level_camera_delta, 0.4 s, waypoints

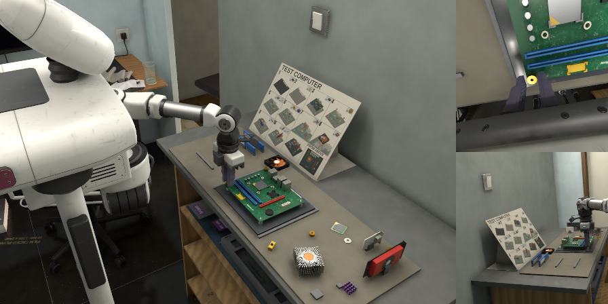R -3 769 1005, -1 100 0, 54 0 -84, 21. Base. Camera 827, 0 55 84, 100 0 0

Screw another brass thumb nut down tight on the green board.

R500500500500486500479 B500500500
